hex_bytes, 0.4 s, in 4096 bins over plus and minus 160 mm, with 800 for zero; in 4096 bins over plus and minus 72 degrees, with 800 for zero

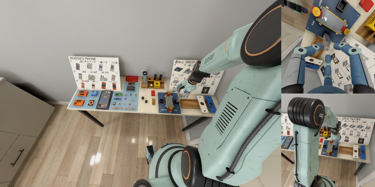R 312 582 386, 0 100 8, 6 -8 99, 34, tips 0 -25 147, 22 13 147, -22 12 147. Base. Camera 744, 0 84 55, 100 0 0

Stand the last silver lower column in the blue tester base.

A7DA5E5D87D97E788DC26800800800800800800800800800800800800
